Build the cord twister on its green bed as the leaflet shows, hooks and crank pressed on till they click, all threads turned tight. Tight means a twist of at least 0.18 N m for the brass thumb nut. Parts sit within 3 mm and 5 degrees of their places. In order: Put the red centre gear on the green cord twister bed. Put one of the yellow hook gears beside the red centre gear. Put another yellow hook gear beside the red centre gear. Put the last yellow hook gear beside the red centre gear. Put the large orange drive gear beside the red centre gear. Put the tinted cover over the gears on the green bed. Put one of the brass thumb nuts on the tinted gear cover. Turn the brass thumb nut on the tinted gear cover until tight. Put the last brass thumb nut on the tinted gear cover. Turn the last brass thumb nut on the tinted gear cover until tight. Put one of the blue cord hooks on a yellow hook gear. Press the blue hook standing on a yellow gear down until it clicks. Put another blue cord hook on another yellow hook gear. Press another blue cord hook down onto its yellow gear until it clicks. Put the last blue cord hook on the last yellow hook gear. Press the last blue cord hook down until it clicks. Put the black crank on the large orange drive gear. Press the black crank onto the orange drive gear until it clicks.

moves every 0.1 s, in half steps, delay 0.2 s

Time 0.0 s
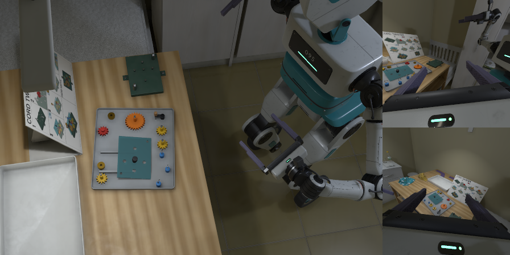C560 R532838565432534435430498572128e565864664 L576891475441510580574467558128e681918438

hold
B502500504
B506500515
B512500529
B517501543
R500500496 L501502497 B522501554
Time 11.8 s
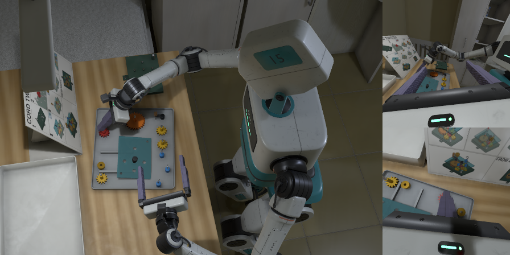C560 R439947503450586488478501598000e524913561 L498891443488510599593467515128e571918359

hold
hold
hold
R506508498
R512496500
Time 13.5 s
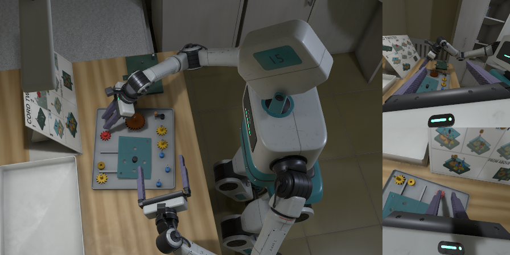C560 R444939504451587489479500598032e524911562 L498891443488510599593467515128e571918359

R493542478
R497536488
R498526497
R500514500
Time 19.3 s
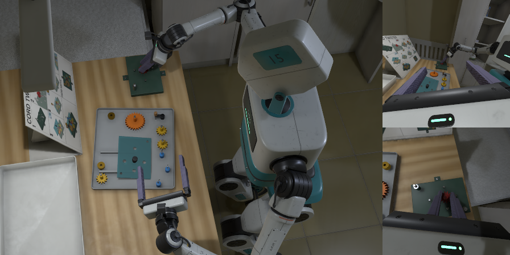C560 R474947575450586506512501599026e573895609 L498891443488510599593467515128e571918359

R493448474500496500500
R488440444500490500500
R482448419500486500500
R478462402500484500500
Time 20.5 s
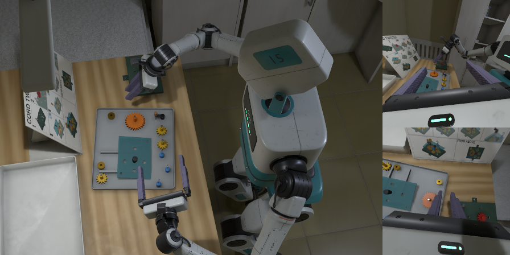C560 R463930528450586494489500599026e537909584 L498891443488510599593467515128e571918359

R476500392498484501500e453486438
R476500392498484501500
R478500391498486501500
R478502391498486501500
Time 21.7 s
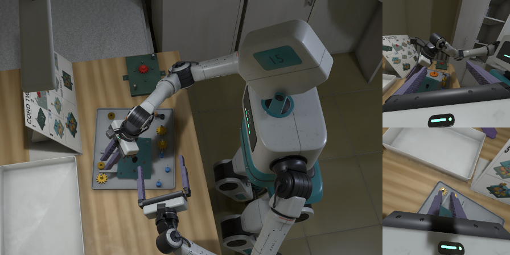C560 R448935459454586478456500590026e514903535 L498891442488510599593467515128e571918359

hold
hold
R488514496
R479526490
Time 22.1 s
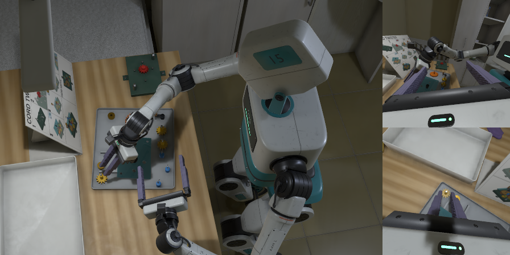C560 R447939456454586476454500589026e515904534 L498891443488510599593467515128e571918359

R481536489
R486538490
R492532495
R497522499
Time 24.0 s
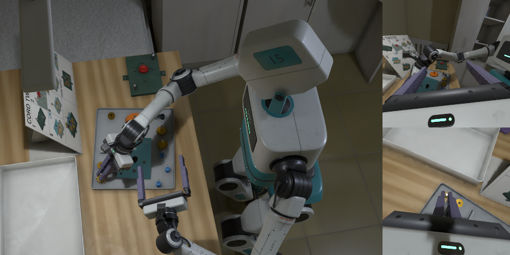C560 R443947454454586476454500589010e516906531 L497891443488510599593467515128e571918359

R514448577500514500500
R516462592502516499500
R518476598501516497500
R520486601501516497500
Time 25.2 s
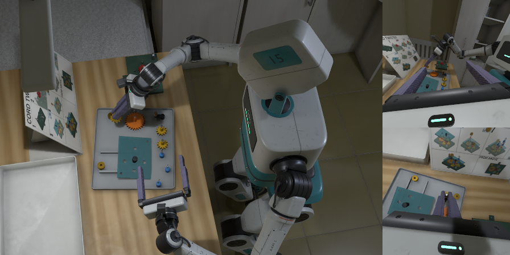C560 R454930510449585491483501599010e526908571 L498891443488510599593467515128e571918359

R520500601502514499500
R520502601502514499500
R520504601499516498500
R520504601499516498500
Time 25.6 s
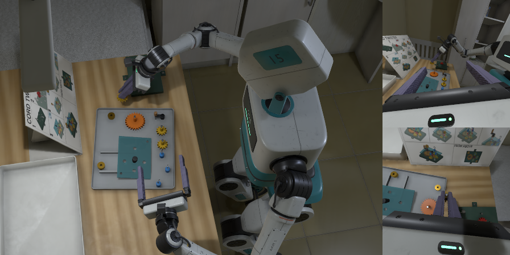C560 R458930533448585497495500600010e537906587 L498891443488510599593467515128e571918359

R520508601502516499500
R519512600502516499500
R519520592500514500500
R516528580500512500500
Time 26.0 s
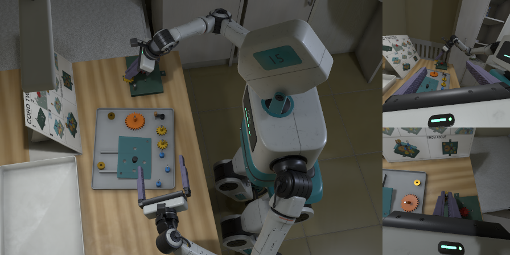C560 R463931556449586503507501600010e551900600 L498891443488510599593467515128e571918359

R509532551501510502500
R505530523
R502518506502502499500
hold
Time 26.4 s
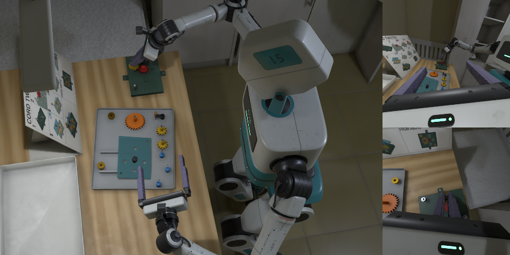C560 R466937573449586508516501599010e563893607 L498891443488510599593467515128e571918359

hold
R500500500
R500502500
R500510500
R500518500500498500500
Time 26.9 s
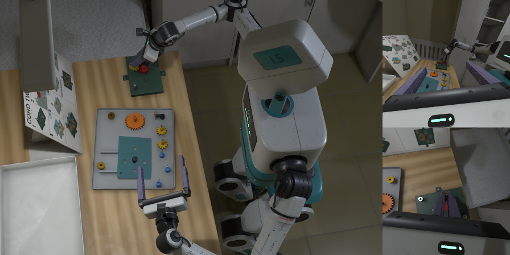C560 R466939574449586509517500599010e563893608 L498891443488510599593467515128e571918359

R500518500
R500514500
R500512500
R500512500
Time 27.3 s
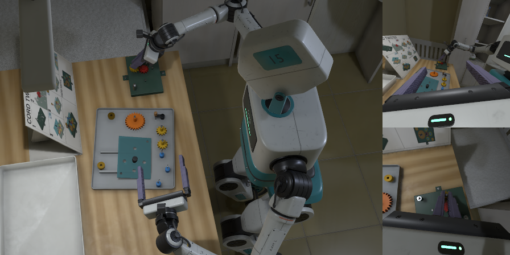C560 R466942574449586508516500599010e564893608 L498891443488510599593467515128e571918359

R500514500
R500516500
hold
hold
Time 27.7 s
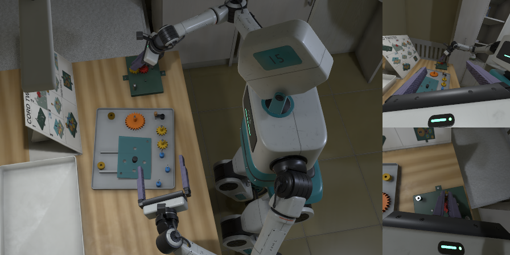C560 R466945574449586508516500599010e564894607 L498891443488510599593467515128e571918359

hold
R500504500500500500512
hold
hold
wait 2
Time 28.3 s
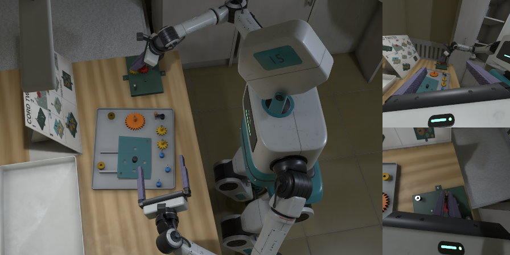C560 R466946574449586508516500599012e564894607 L498891443488510599593467515128e571918359

hold
R500488500
R500470500
R503452493500498500500
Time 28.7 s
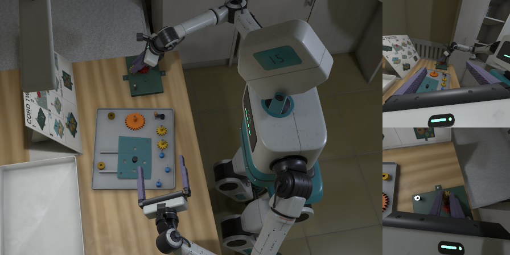C560 R466946574449586508516500599022e564894607 L498891443488510599593467515128e571918359

R509442480500492500500
R518446458499484498500
R530458428500476496500
R538472407500472496506
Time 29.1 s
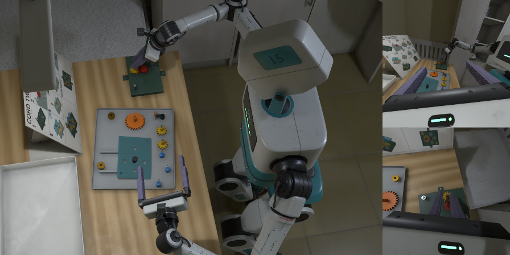C560 R468936570449586506512500599022e564892608 L498891443488510599593467515128e571918359

R540486399501468497500
R540496399500468496500
R540500396500468496500
R540500396500468496500
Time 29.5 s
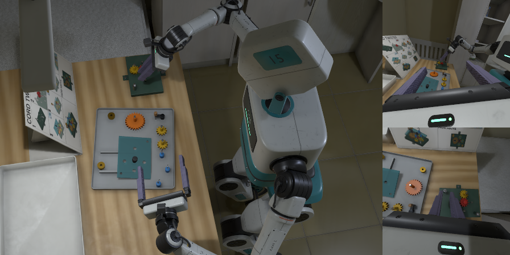C560 R476930550451587495490500599022e559894606 L498891443488510599593467515128e571918359

R541502398500470496500
R541502398501468497500
R541504398502468496500
R542506399502468496500
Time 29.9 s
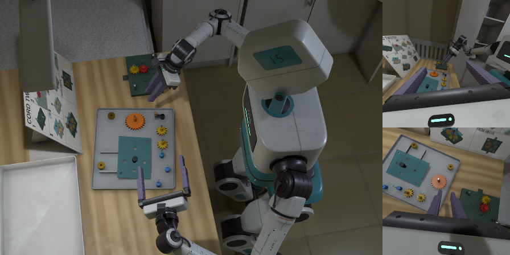C560 R485930527456588484466500594028e549902598 L498891443488510599593467515128e571918359

R543510401501468497500
R545516407500470496500
R544524417500474496500
R535528440501478497500
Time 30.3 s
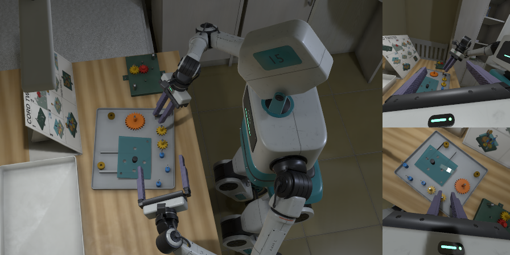C560 R495932505463590476444499583028e538908586 L498891443488510599593467515128e571918359

R522530467502484499500
R510526489
R503514498499498498500
hold
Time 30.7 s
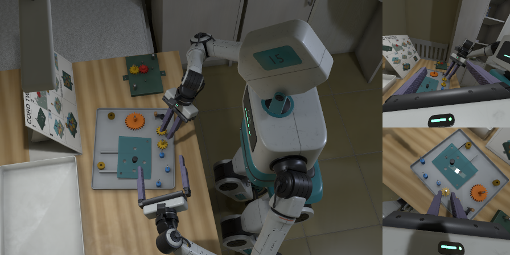C560 R501938493468591472433499574028e534912578 L498891443488510599593467515128e571918359

hold
hold
R490512492
R479524485
R480532487
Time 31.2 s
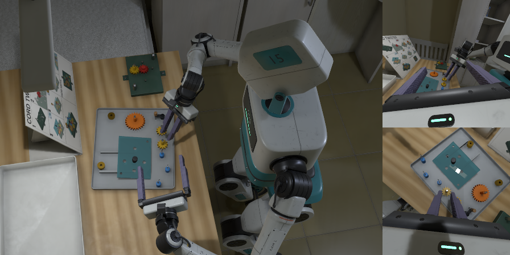C560 R501939493469591472433500574028e535913578 L498891443488510599593467515128e571918359

R486536490
R494532494
R499522498
R500512500
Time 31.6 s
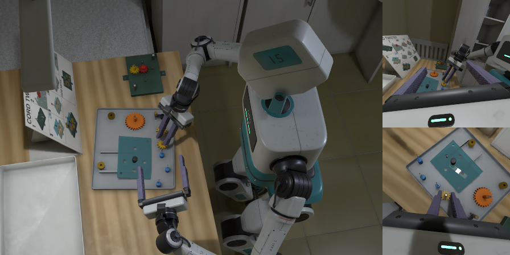C560 R497946491469591472433500574028e535916576 L498891443488510599593467515128e571918359

hold
hold
R501498502500500500472
hold
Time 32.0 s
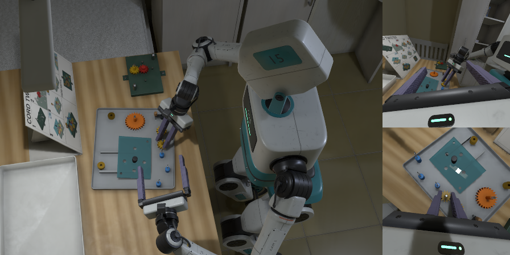C560 R497949490469591472433500574028e536917576 L498891443488510599593467515128e571918359

R500500500
hold
hold
hold
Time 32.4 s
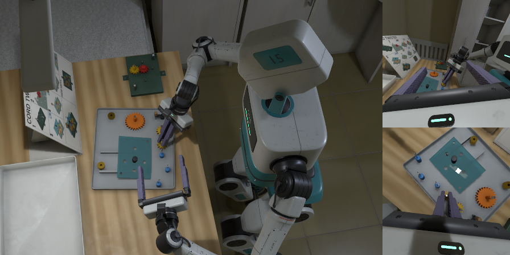C560 R497949490469591472433500574010e536917577 L498891443488510599593467515128e571918359

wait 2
R500480500
R498458504500502500500
R493442519500510500500
R488436541500520500500
R479444568500528500500e499454539
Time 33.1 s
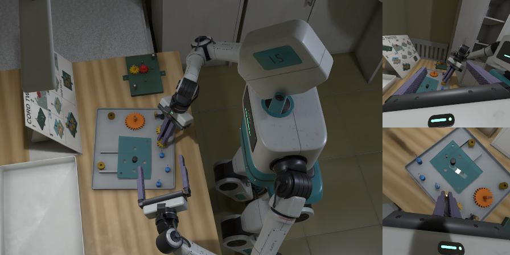C560 R497944491469591472433500574010e535915576 L498891443488510599593467515128e571918359

R475458587500532500500e515452557
R472474597500534500500e532464561
R472486601500534500500
R473492603502534499500
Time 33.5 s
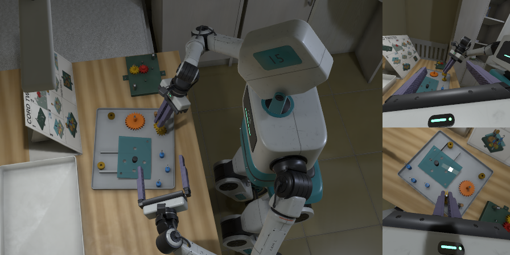C560 R493932505464590478449500586010e535906584 L498891443488510599593467515128e571918359

R475498602502534499500
R473500603500534500500
R474500604501534502500
R476500603503534501500
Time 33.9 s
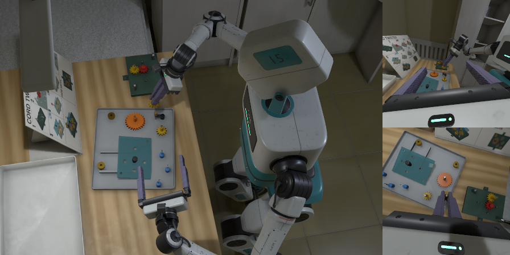C560 R487930527460591488473501596010e545900596 L498891443488510599593467515128e571918359

R475502602502534499500
R473504603500534500500
R476506603501534502500
R476508603501534502500
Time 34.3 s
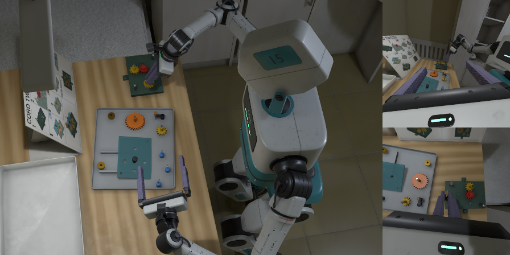C560 R482930550458591499499500600010e556893605 L498891443488510599593467515128e571918359

R476512601500534500500
R479522589500532500500
R484530575503528501500
R490530547503520501500
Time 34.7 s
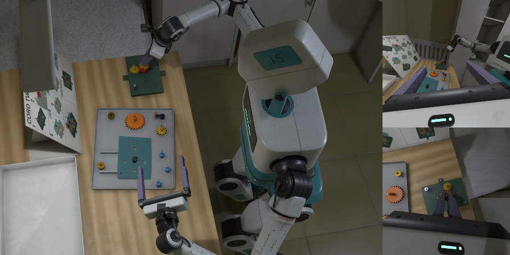C560 R476932573459591510525501597010e564886609 L498891443488510599593467515128e571918359

R497528521500510500500
R499518506500504500500
hold
hold
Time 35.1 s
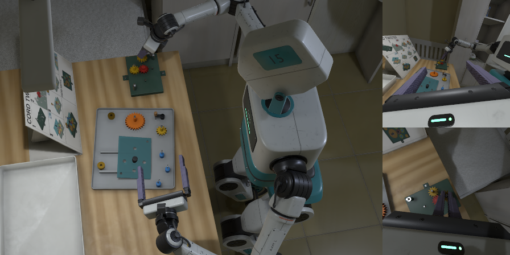C560 R474939584461591516540500592010e565886610 L498891443488510599593467515128e571918359

hold
hold
R500508500500502500500
R500518500
R500520500
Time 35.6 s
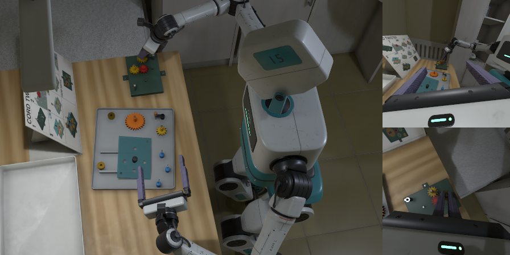C560 R474940584461591517540500591010e565886610 L498891443488510599593467515128e571918359

R499514498
R499512498
R500512500
R501512502
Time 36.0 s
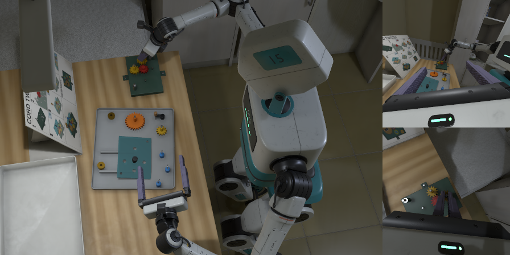C560 R474943584462591517541500591010e565887609 L498891443488510599593467515128e571918359

R500514500
R500508500
hold
hold
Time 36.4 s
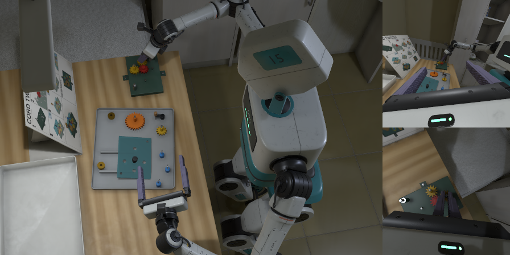C560 R474946584462591517541500591010e565888609 L498891443488510599593467515128e571918359

R500504500500500500512
hold
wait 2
R500500500
hold
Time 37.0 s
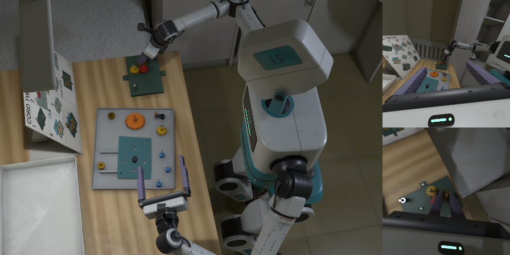C560 R474947584462591517541500591022e565888609 L498891443488510599593467515128e571918359

R500488500
R500472500
R501456494500498500500
R505448485500492500500
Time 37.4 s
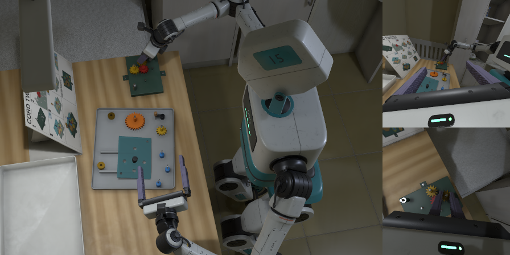C560 R474945584462591517541500591022e565887609 L498891443488510599593467515128e571918359

R508450469500482500500
R515460450500472500500
R520472435501468502506
R521482429501466502500
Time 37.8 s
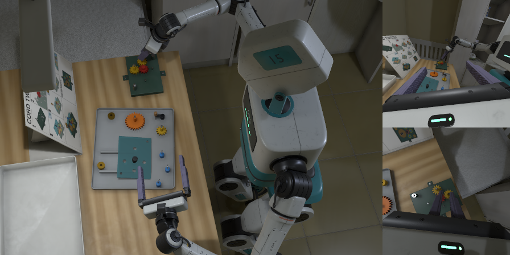C560 R475934579460591513532500595022e565885610 L498891443488510599593467515128e571918359

R522490427500464500500
R523496424500464500500
R523498424498466501500
R524500426498466501500
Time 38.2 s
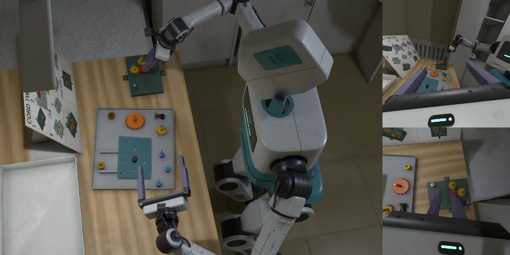C560 R480930563457590503506499600028e565884610 L498891443488510599593467515128e571918359

R524500426500464500500
R523500424500464500500
R523502424497466499500
R524502426497466499500
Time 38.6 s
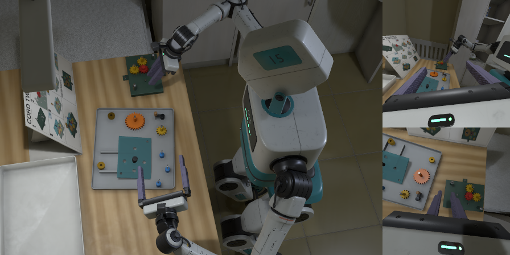C560 R485930547457590491479499598028e562888608 L498891443488510599593467515128e571918359

R525504427498466501500
R525504427498466501500
R526506426500464500500
R526510426500464500500
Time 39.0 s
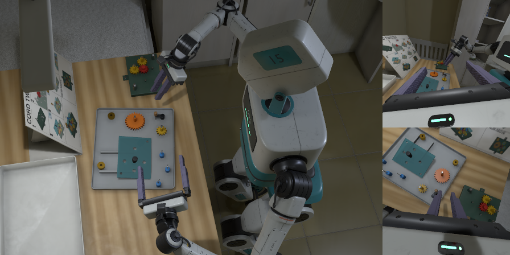C560 R490931530460589480454500589028e556894604 L498891443488510599593467515128e571918359

R527516431498466501500
R528522437498468501500
R524528452498474501500
R514528474498482501500
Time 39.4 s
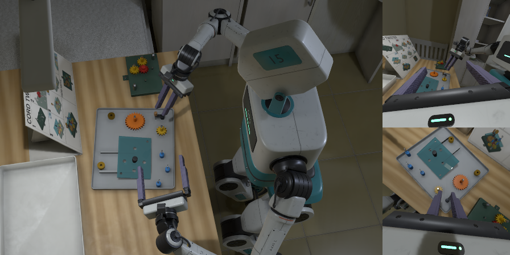C560 R496934514467589470432500573028e549901598 L498891443488510599593467515128e571918359

R506522491499490498500
hold
hold
R500500500
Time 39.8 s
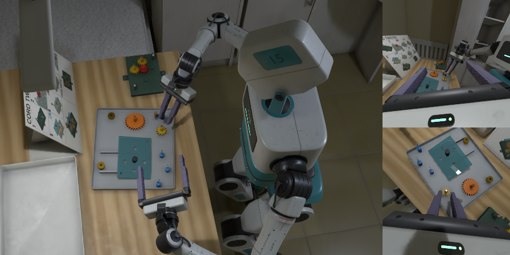C560 R499939509471589465424500565028e549904596 L498891443488510599593467515128e571918359

hold
R494506494
R488518484
R485530481
R486536485
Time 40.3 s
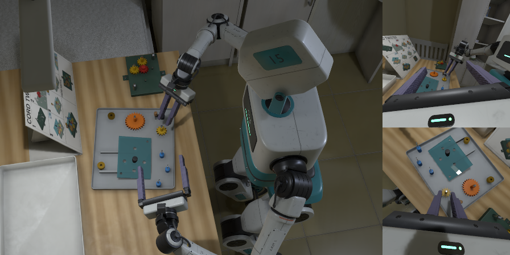C560 R498940508471589465424500565028e548905596 L498891443488510599593467515128e571918359

R492534491
R498528497
R500516500
R499506503
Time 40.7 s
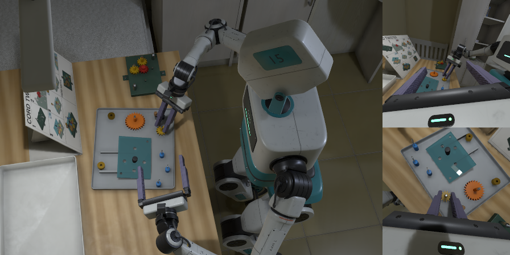C560 R496947505471589465424501565028e547909593 L498891443488510599593467515128e571918359

R500502500
hold
R500500500500500500472
hold
hold
